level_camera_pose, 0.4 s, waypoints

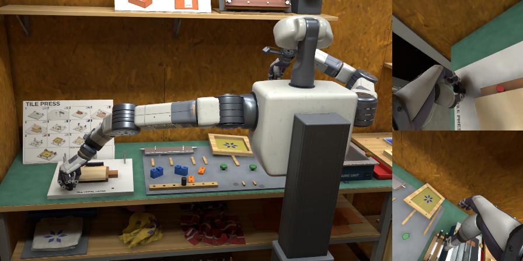R 373 463 1828, 0 100 0, -16 0 99, 96, tips 15 -12 123, 21 106 124, 4 106 125, -13 107 122, -28 104 102. L -481 825 1488, -4 100 -1, 91 4 42, 13, tips 15 -32 124, 24 -60 125, 6 -59 125, -10 -43 56, -22 -42 51. Base. Camera 869, 1 36 93, 100 -4 0
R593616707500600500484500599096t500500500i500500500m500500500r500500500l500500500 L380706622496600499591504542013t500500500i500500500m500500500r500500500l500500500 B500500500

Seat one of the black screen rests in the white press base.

L380707622498600499591503541000t502481494i498510496m500509496l501501501
